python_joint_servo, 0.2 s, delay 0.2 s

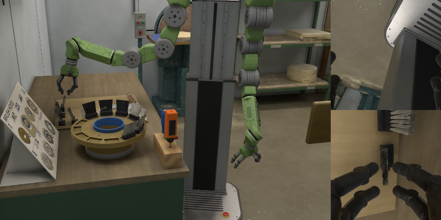R joints 90 18 40 48 149 113 122, 104 -776 955, 10 -24 -97, 35 -90 26, 17, tips 19 -16 146, 18 17 147, -18 17 147, -18 -17 146. L joints 7 -27 22 51 148 93 -97, 88 215 595, -53 0 -85, 36 -90 -23, 126, tips 18 74 147, 18 -74 147, -18 -74 147, -18 74 147. Torso joints 780. Base. Camera 1853 -97 1577, -93 -7 -37, -9 100 2
right.servo_j([1.572, 0.310, 0.700, 0.846, 2.596, 1.965, 2.138])
right.gripper.move(0.017)
right.move_thumb(0.019, -0.016, 0.146)
right.move_index(0.018, 0.017, 0.147)
right.move_middle(-0.018, 0.017, 0.147)
right.move_ring(-0.018, -0.017, 0.146)
left.servo_j([0.123, -0.463, 0.380, 0.889, 2.585, 1.628, -1.701])
left.gripper.move(0.126)
left.move_thumb(0.018, 0.074, 0.147)
left.move_index(0.018, -0.074, 0.147)
left.move_middle(-0.018, -0.074, 0.147)
left.move_ring(-0.018, 0.074, 0.147)
torso.move(0.780)
base.move(0.000, 0.000, 0.000)

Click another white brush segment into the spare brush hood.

right.servo_j([1.567, 0.307, 0.699, 0.848, 2.596, 1.962, 2.141])
right.move_ring(-0.018, -0.016, 0.146)
